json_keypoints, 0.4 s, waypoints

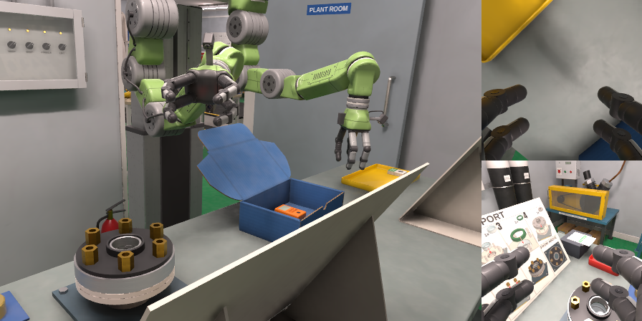R 547 -442 1181, 55 -79 -26, -82 -57 0, 60, tips 19 -38 147, 18 37 147, -18 37 146, -18 -38 146. L 550 137 991, 0 -2 -100, 74 -68 1, 67, tips 19 42 146, 18 -41 146, -18 -41 146, -18 41 146. Base. Camera 1009 -846 1269, -64 72 -27, 74 67 5
{"right": {"points": [480.4, -347.3, 1212.1, 579.4, -419.7, 1181.3, 514.2, -465.3, 1181.5], "thumb": [18.7, -38.0, 146.7], "index": [18.4, 37.5, 146.6], "middle": [-18.4, 37.4, 146.4], "ring": [-18.4, -37.6, 146.5]}, "left": {"points": [549.6, 138.8, 1110.8, 582.0, 107.2, 991.5, 517.9, 166.1, 990.2], "thumb": [18.7, 41.6, 146.1], "index": [18.4, -41.4, 146.0], "middle": [-18.4, -41.1, 146.4], "ring": [-18.4, 41.0, 146.1]}, "base": [0.0, 0.0, 0.000]}

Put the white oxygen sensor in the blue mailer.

{"right": {"points": [480.6, -347.0, 1212.0, 579.4, -419.6, 1181.3, 514.3, -465.0, 1181.5], "thumb": [18.7, -38.3, 146.7], "index": [18.4, 37.3, 146.7], "middle": [-18.4, 37.3, 146.4], "ring": [-18.4, -37.5, 146.5]}, "left": {"points": [560.1, 296.1, 1097.5, 601.5, 280.0, 977.8, 520.1, 311.5, 977.2], "thumb": [18.7, 41.9, 146.1], "index": [18.4, -41.7, 146.0], "middle": [-18.4, -40.6, 146.4], "ring": [-18.4, 40.6, 146.1]}}
